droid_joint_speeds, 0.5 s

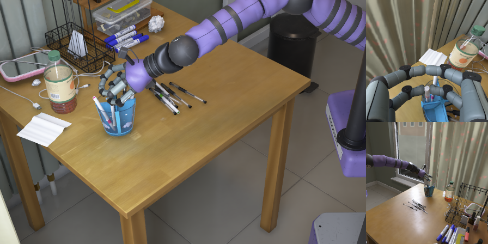R joints -75 58 48 66 79 -32 -25, -22 830 172, 2 86 -51, 99 5 12, 0, tips 18 -8 130, 18 5 130, -18 11 131, -18 -10 131. Torso joints 397. Camera -1167 592 1049, 76 2 -65, 1 -100 -2

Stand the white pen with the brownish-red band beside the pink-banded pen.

[0.02, 0.07, -0.01, 0.05, -0.20, 0.01, 0.18, 1.00, 0.000, 0.000, 0.000, 0.000, 0.000, 0.000, 0.000, 0.000, 0.000, 0.000, 0.000, 0.000, -0.001]
